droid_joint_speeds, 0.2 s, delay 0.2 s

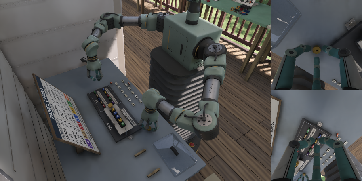R joints 88 42 -95 94 -123 101 17, 529 -236 129, 0 0 -100, -100 -7 0, 14, tips 0 -15 147, 13 8 147, -13 7 147. L joints 72 47 -96 124 -141 98 39, 381 199 34, 0 0 -100, 98 -19 0, 36, tips 0 26 146, 22 -13 147, -22 -13 147. Torso joints 387. Base. Camera 726 704 901, -33 -64 -69, -89 46 -1

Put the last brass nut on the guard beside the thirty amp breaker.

[0.00, 0.00, 0.00, 0.00, 0.00, 0.00, 0.00, 0.90, 0.000, 0.000, 0.000, 0.000, 0.000, 0.000, 0.000, 0.000, 0.000, -0.01, 0.00, 0.00, -0.01, 0.00, -0.01, 0.00, 0.75, 0.000, 0.000, 0.000, 0.000, 0.000, 0.000, 0.000, 0.000, 0.000, 0.000, 0.000, 0.000, 0.00]
